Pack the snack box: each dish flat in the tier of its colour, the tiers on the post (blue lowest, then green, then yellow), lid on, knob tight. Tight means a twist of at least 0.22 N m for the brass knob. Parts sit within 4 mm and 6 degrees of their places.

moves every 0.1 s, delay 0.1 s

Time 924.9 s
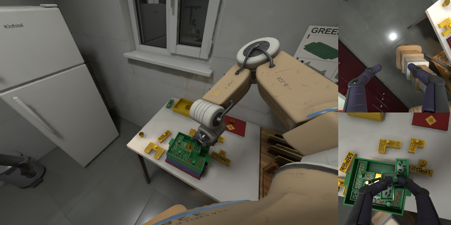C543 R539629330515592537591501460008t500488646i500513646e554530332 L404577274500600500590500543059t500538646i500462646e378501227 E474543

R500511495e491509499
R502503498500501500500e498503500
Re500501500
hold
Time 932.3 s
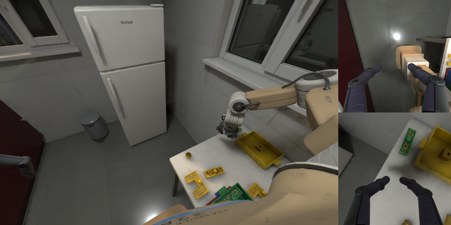C543 R585644357525592530580498440021t500481646i500519646e604544318 L404577273500600500590500543059t500538646i500462646e378502227 E474543

R540509526501502500500
R540508526501502499500
R537507524501502500500
R532506521502502500500
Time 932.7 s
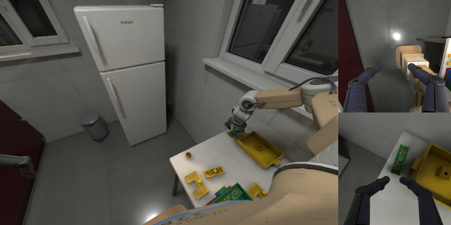C543 R602649369527592530578497438021t500481646i500519646e607546316 L404577273500600500590500543059t500538646i500462646e378502227 E474543

R525505516502503501500
R516503510502503501500
R507500505502502501500
hold
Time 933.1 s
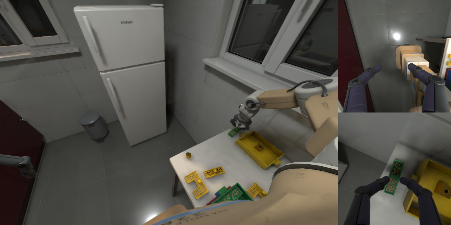C543 R614652377527592530576499435021t500481646i500519646e606549316 L403577273500600500590500543059t500538646i500462646e378502227 E474543

hold
hold
hold
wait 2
R498498499
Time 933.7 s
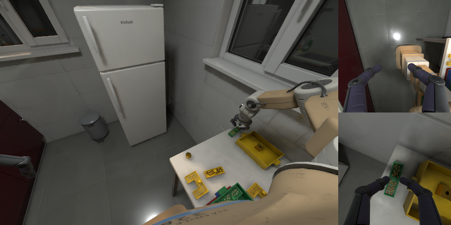C543 R614652377527591531576500434021t500481646i500519646e606549316 L403577273500600500590500543059t500538646i500462646e378502227 E474543

R497498499
hold
hold
R500506498
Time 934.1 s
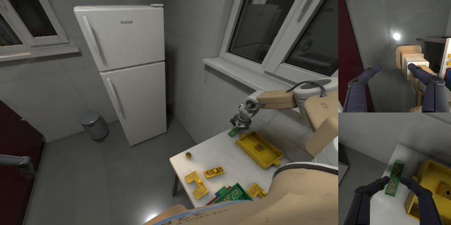C543 R614652377527591531576500434021t500481646i500519646e606549317 L403577273500600500590500543059t500538646i500462646e378502227 E474543

R500514498
R500516497
R500513498
R500507499
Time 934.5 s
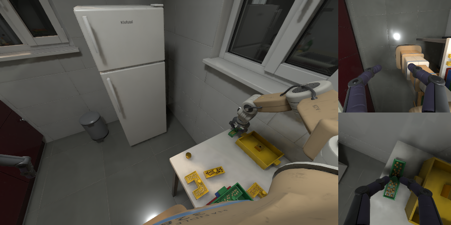C543 R614659377527591531575500434021t500481646i500519646e603553318 L403577273500600500590500543059t500538646i500462646e378502227 E474543

hold
hold
Rt500505500i500496501
hold
Rt500505500i500496500
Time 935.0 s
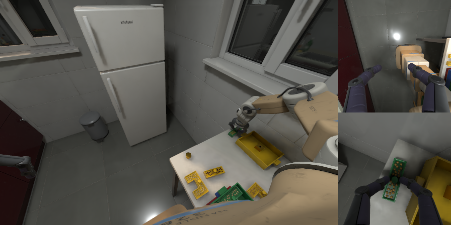C543 R614659377527591531575500434018t500483646i500517647e602554318 L404577273500600500590500543059t500538646i500462646e378502227 E474543

Rt500500499i500494500
Ri500494500
Rt500504498i500495498
Rt500508498i500492496
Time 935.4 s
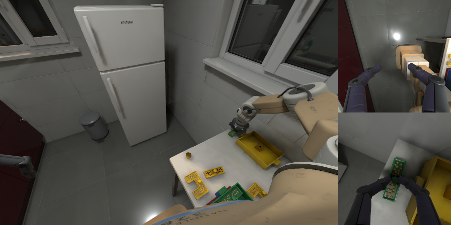C543 R614659377527591531575500434013t500484646i500513647e602554318 L404577273500600500590500543059t500538646i500462646e378502227 E474543

Rt500510498i500492496
Rt500509497i500490495
hold
R500498498t500506498i500490496
R499497498
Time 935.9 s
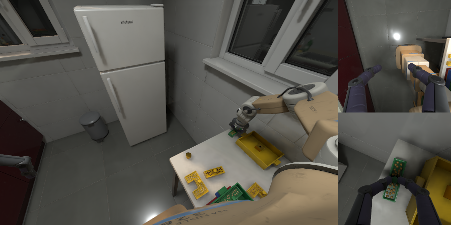C543 R614659377527591531576500434010t500487646i500513646e602554318 L404577273500600500590500543059t500538646i500462646e378502227 E474543

R497490497
R493482495
R483475488500502501500
R473473481500503502500t500507497i500489496
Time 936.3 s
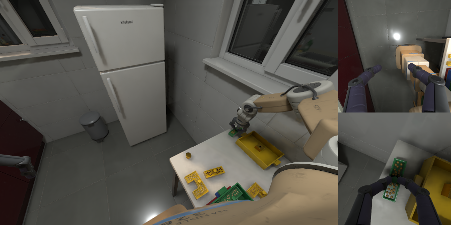C543 R612655375527591531575500434010t500487646i500513646e606550316 L403577273500600500590500543059t500538646i500462646e378502227 E474543

R463480476501502499500t500509497i500487495
R457490473502499497500t500510496i500485494
R458504473501498497500t500511495i500483492
R467516475499498499500t500513494i500480491
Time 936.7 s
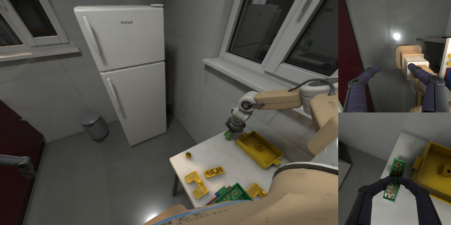C543 R598649367528590532574501433009t500487646i500513646e607547316 L403577273500600500590500543059t500538646i500462646e378502227 E474543

R478519482t500514493i500478490
R488515489499499502500t500511495i500482492
R495508494499500502500t500510496i500484493
Rt500508496i500486494
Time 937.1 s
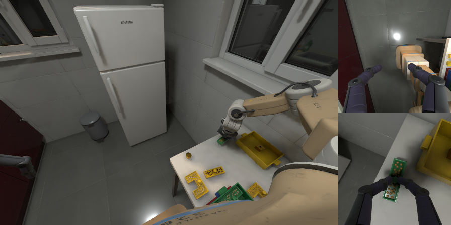C543 R588656360527591532576500435009t500488645i500513646e602551319 L404577273500600500590500543059t500538646i500462646e378502227 E474543

R499498498t500505498i500491497
hold
R499498499t500506498
R500500499
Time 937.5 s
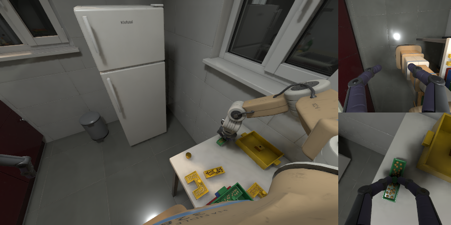C543 R588657359527591531576500435010t500487646i500513646e602552319 L404577273500600500590500543059t500538646i500462646e378502227 E474543

R500503499
R499504499
R499504499500501499500
hold
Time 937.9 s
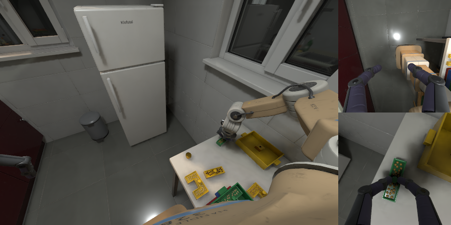C543 R587658360527591531576500435010t500487646i500513646e601553319 L404577273500600500590500543059t500538646i500462646e378502227 E474543

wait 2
Rt500505498i500493497
Rt500502499i500498499
Rt500499500i500501500
Rt500497500i500503500
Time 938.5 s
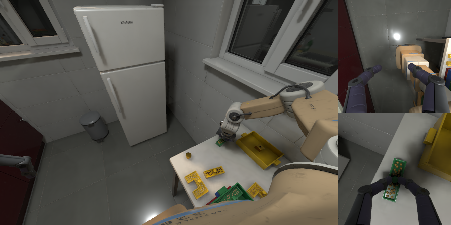C543 R587659359528591531575500434012t500486646i500515647e600553320 L404577273500600500590500543059t500538646i500462646e378502227 E474543

Rt500495500i500504500
hold
Rt500497500
hold
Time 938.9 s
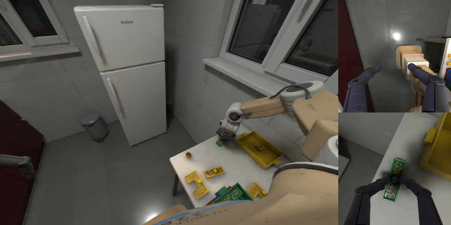C543 R587659360528591531575500434020t500481646i500518647e600553320 L404577273500600500590500543059t500538646i500462646e378502227 E474543

R500498499500499500500t500499500i500501500
R500492498499495501500
R500486498496490501500
R501485499492478501500
R502487500489467502500
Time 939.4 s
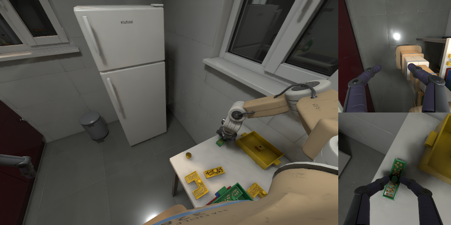C543 R588657359524592530580499440022t500481646i500519647e603551318 L404577273500600500590500543059t500538646i500462646e378502227 E474543

R502489500489461504500
R502491500492462505500
R502493499495470504500
R502495499497479503500
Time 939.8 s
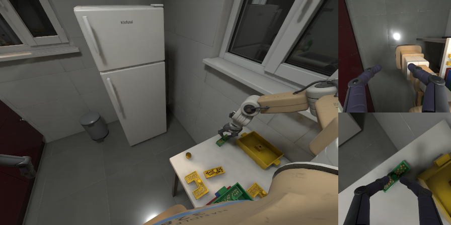C543 R588653360505597524599497488022t500480646i500519647e611547312 L404577273500600500590500543059t500538646i500462646e378502227 E474543

R501496499499489502500
hold
R499498499
hold
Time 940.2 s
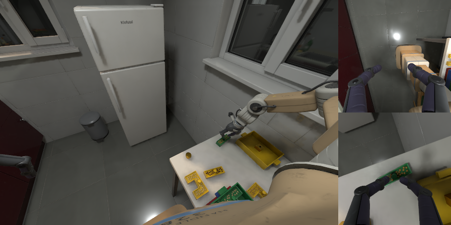C543 R588652360498597522600501508022t500480646i500519647e613546310 L403577273500600500590500543059t500538646i500462646e378502227 E474543

R500500499
R500507498500500499500
R500514496
R500516496
R500513498
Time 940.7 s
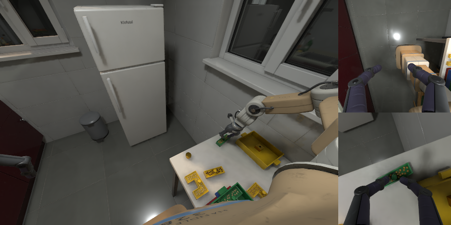C543 R588655359498598522600500508022t500480646i500519647e612547311 L403577273500600500590500543059t500538646i500462646e378502227 E474543

R500507499500500500500
hold
hold
Rt500504500i500495500
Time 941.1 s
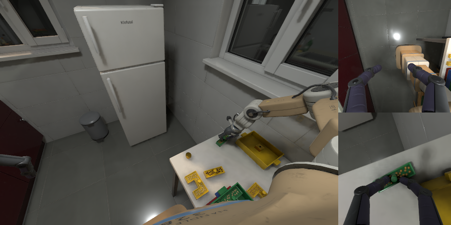C543 R588659359498598522600500508022t500480646i500519646e610549313 L404577273500600500590500543059t500538646i500462646e378502227 E474543

hold
Rt500505500
Rt500505500i500495500
Ri500495500
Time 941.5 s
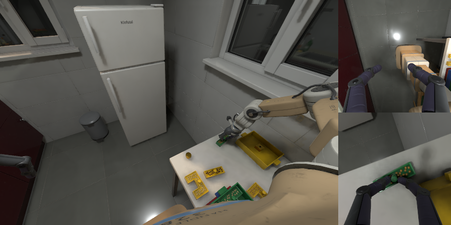C543 R588659359498598522600500508013t500484646i500514646e610549313 L404577273500600500590500543059t500538646i500462646e378502227 E474543

Rt500499500i500498500
Rt500505498i500492497
Rt500511495i500484493
Rt500516493i500479489
Rt500511496i500486494
Rt500506498i500492497
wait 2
R499489498
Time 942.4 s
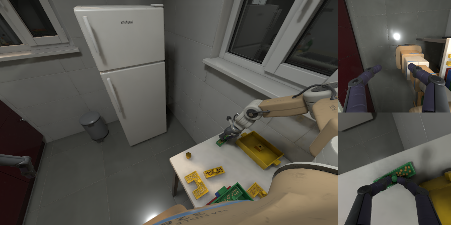C543 R588659359498598522600500508009t500486646i500512646e610549313 L404577273500600500590500543059t500538646i500462646e378502227 E474543

R497479497
R490468492499503500500
R480462484498507500500
R469464475498511500500t500508497i500489495e500487502
